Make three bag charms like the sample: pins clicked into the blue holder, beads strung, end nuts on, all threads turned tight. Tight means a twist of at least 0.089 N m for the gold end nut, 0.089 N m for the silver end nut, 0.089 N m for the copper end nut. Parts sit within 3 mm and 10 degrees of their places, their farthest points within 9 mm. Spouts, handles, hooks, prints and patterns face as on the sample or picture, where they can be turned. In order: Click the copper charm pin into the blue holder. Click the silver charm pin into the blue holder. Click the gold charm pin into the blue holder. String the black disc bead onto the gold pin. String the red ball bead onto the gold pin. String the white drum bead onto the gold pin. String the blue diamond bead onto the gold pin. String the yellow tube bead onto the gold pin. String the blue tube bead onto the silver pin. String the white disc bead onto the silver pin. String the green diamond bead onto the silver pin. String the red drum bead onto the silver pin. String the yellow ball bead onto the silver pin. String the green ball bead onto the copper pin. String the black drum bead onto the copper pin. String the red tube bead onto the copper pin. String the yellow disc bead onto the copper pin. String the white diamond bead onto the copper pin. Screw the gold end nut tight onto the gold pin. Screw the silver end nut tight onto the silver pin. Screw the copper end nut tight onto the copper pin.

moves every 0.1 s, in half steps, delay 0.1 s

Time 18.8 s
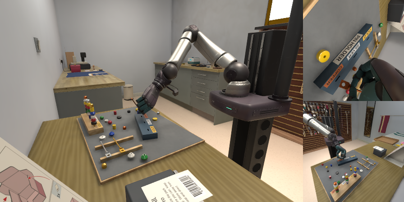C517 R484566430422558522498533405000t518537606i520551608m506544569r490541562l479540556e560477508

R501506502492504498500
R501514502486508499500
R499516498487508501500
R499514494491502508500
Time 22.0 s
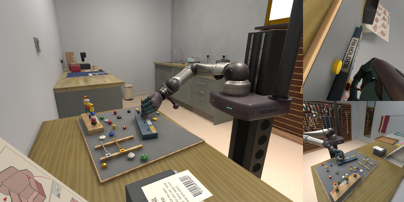C517 R486572431413549494503494400000t517538606i519551607m506544567r490542559l478540554e572532536

hold
R500508500
R500502500
R500498500
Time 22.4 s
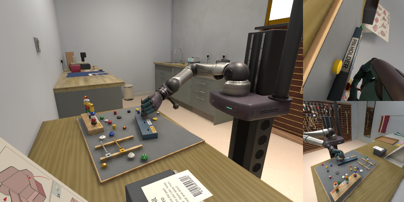C517 R486572431413549494503494400000t517538606i519552607m506544567r490542559l479541553e572532536

R500496500
hold
Rt500503499
Ri500497499r500500501
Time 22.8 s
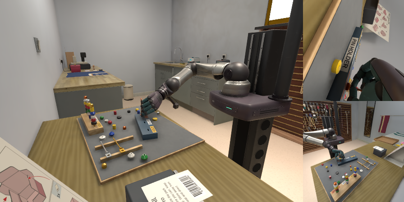C517 R486571431414550494503494400000t518538606i519551608m506544567r490542559l479541553e572531536

Rm500500501l500499501
hold
R502498499t500502499l500500501
Rt500501500i500499500l500501500
R506494499t500499500i500501500m500500499l500501499
R521480500t500497500i500503500
